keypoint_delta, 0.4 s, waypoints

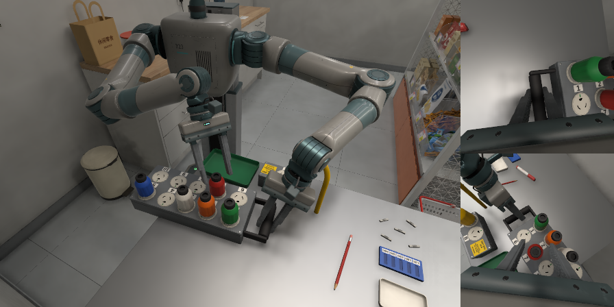R -47 490 464, 19 90 -39, -90 0 -44, 64. L 94 615 380, -35 93 -13, -90 -29 33, 30. Camera 646, -1 66 75, 100 2 0

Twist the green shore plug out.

R530479422496506522500507513 L500500500526509491473492511
